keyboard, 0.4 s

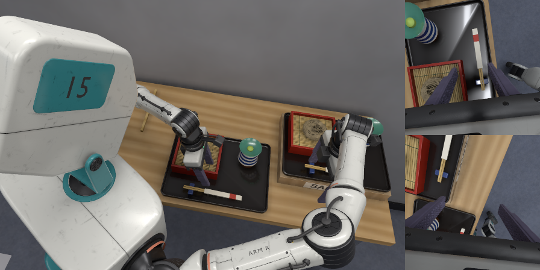R 386 847 444, 0 100 0, 0 0 -100, 126. L 54 928 503, 28 96 -5, -17 0 -98, 72. Base. Camera 1866, 3 82 58, 100 -4 0

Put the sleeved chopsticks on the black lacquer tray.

R> z2 L> a68 r66 w60 i2 j9 z43
